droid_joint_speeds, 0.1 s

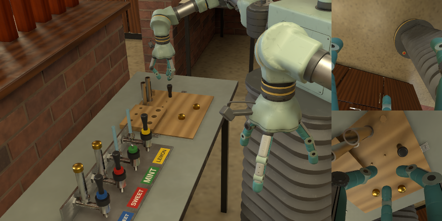R joints 86 115 -106 96 -114 83 -21, 153 -675 127, 0 1 -100, -92 38 0, 36, tips 0 -26 146, 22 13 147, -23 13 147. L joints 103 48 -80 120 -118 128 -61, 399 213 354, 0 0 -100, 0 -100 0, 142, tips 0 82 147, 71 -41 147, -71 -41 147. Torso joints 459. Base. Camera 862 664 849, -40 -76 -51, -87 50 -6

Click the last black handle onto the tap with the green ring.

[0.29, -0.03, -0.48, -0.36, 0.13, -0.27, -0.35, 0.75, 0.000, 0.000, 0.000, 0.000, 0.000, 0.000, 0.000, 0.000, 0.000, -0.06, 0.00, 0.04, 0.01, -0.05, 0.02, -0.01, 0.00, 0.000, 0.000, 0.000, 0.000, 0.000, 0.000, 0.000, 0.000, 0.000, 0.012, 0.000, 0.000, 0.00]
